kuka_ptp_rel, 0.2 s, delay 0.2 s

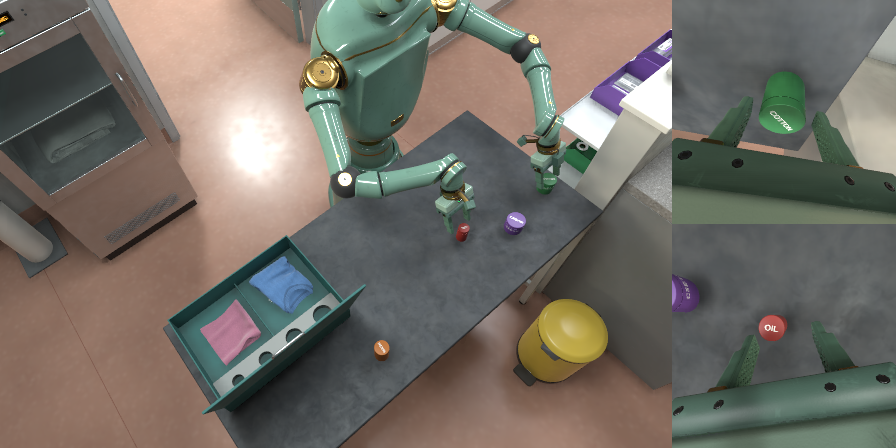R joints 69 27 -70 92 81 -104 -89, 571 -130 94, 35 -1 -94, 0 -100 1, 61. L joints 75 33 -80 73 82 -80 -114, 632 226 55, 34 0 -94, 0 100 0, 69. Torso joints 335. Base. Camera 981 -819 1398, -43 27 -86, 63 78 -8

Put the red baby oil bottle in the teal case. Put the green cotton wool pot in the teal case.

R: PTP_REL {A1 0.04, A2 -0.29, A3 -0.09, A4 -0.20, A5 -0.06, A6 -0.04, A7 0.12}
L: PTP_REL {A1 -0.11, A2 -0.06, A3 0.01, A4 -0.26, A5 -0.08, A6 0.23, A7 -0.25}
